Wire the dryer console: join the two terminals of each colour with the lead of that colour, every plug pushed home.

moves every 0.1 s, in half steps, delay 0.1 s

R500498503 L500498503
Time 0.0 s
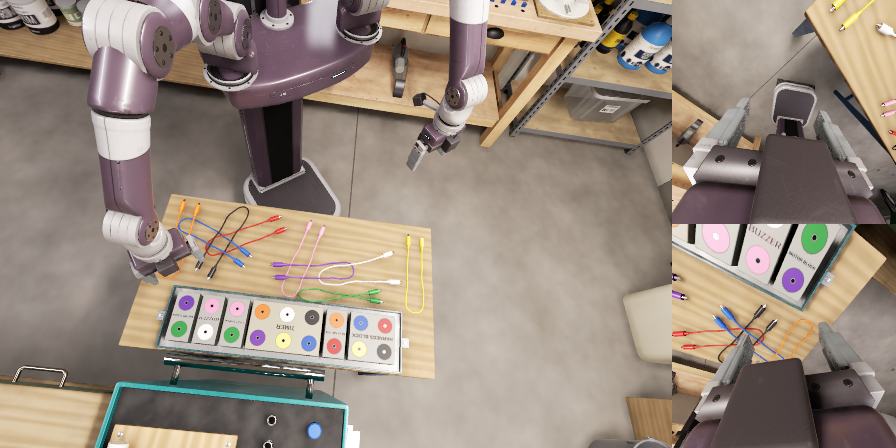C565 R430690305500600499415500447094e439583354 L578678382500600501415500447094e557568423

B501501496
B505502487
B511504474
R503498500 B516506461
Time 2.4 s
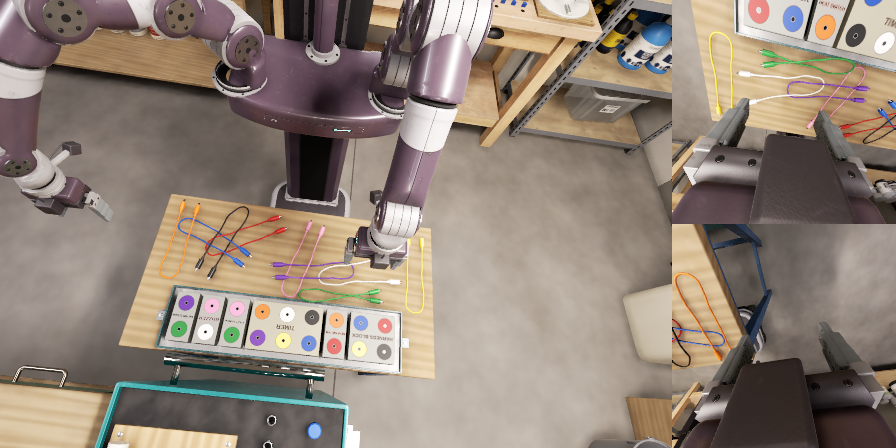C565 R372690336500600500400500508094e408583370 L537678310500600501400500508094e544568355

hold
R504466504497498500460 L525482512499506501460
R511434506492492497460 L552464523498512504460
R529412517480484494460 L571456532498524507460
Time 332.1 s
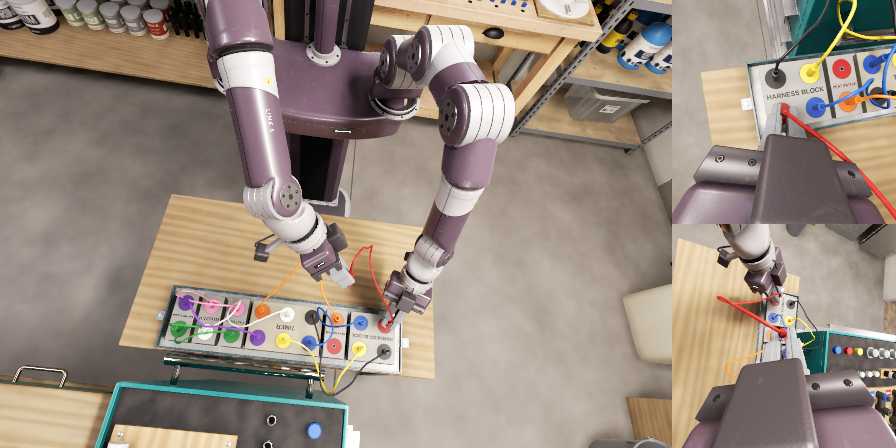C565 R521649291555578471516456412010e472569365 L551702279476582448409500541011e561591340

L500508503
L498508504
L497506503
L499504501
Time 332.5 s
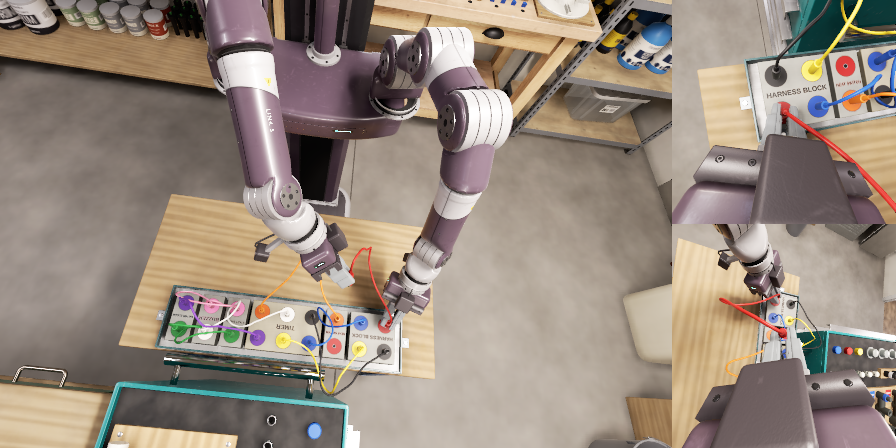C565 R521649291555578471516456412010e472569365 L551704279476582448409500541011e561593339

hold
hold
L498506504
L498510504
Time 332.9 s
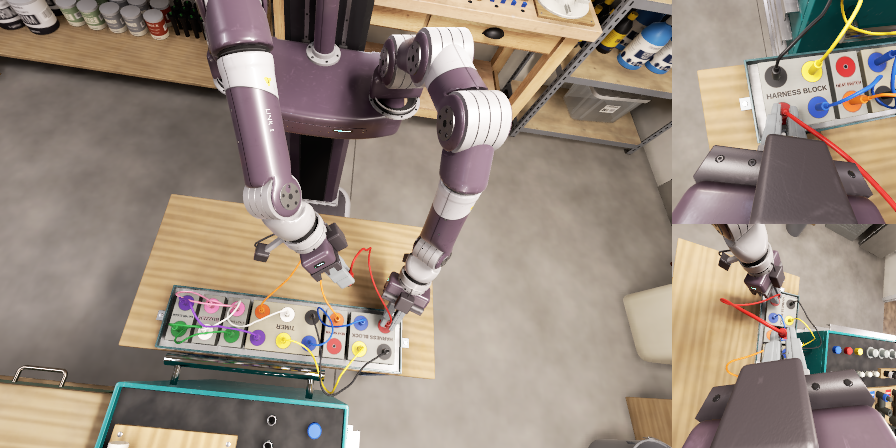C565 R521649291555578471516456412010e472569364 L551704279476582448409500541012e561593339

L500514506
L500514506
L500518506
L500522506
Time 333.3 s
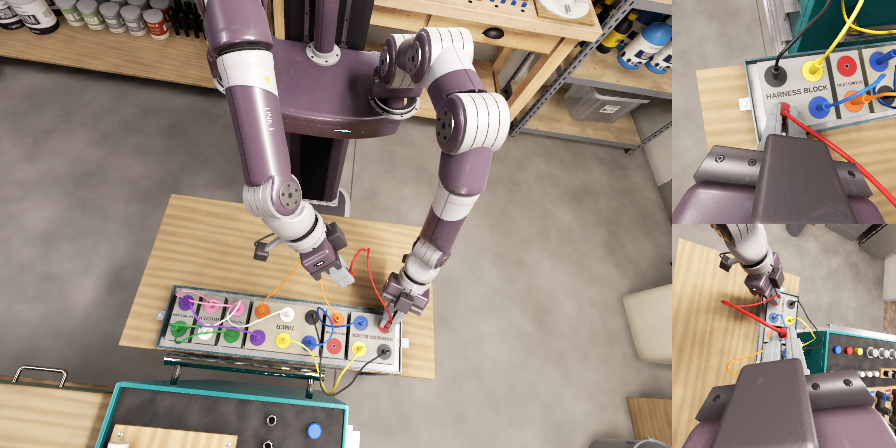C565 R521649291555578471516456412010e472569365 L551705279476581447409500541011e561594339

L500524506
L500522506
L500528506
L500532506
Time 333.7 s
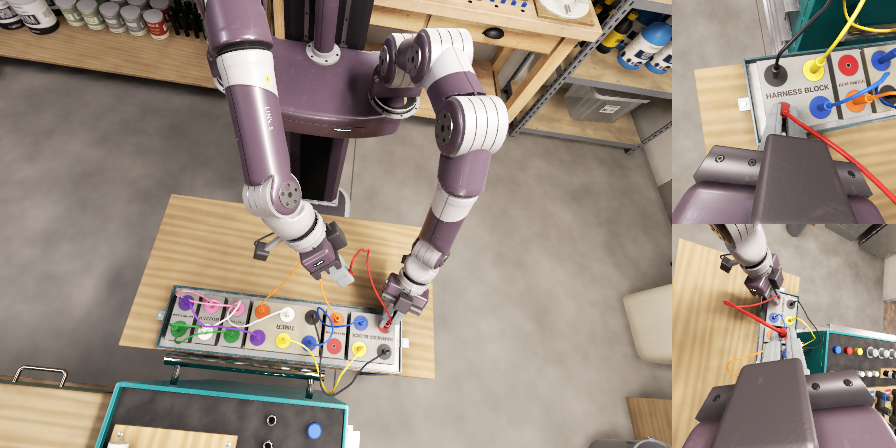C565 R520649291555578471516456412010e472569364 L551706279476581446409500541011e562596338

L500500497500500500500
hold
hold
hold
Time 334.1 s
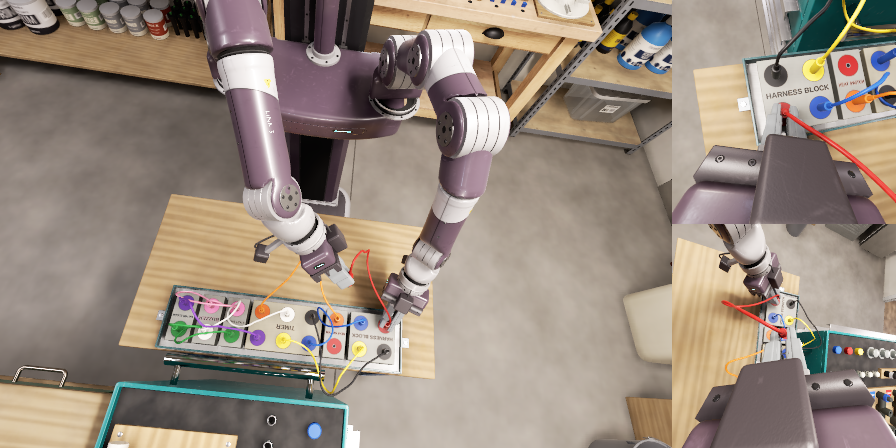C565 R521650290555578471516456411010e472569364 L551706279475581447409499542011e562596338

hold
hold
hold
L501498499
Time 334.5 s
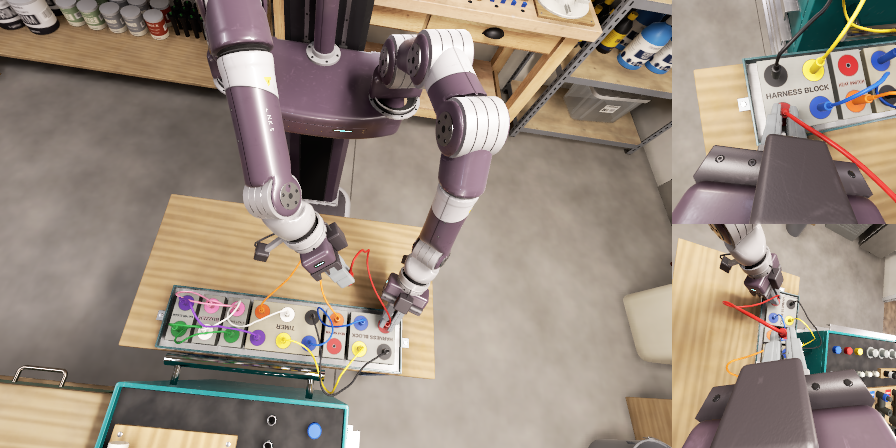C565 R521649291555578471516456412010e472569364 L551706279475581447409500542011e562596338

hold
hold
L499498501500500500500
hold
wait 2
